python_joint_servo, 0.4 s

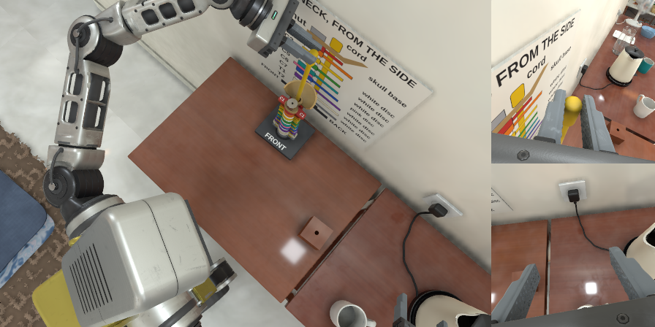R joints 120 91 -94 107 -83 73 1, 451 -415 356, 65 20 -73, 30 -96 0, 80. L joints 111 43 -87 74 133 -54 146, 588 118 478, 42 -80 -42, -88 -47 0, 19. Torso joints 423. Base. Camera 253 -97 1117, 14 18 -97, 79 -61 0
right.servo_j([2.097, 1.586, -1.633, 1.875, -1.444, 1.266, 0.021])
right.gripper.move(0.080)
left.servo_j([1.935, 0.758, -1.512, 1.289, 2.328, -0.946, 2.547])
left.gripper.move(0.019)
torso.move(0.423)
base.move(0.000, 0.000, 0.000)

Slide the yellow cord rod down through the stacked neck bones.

left.servo_j([1.869, 0.808, -1.551, 1.381, 2.333, -0.851, 2.501])
left.gripper.move(0.009)
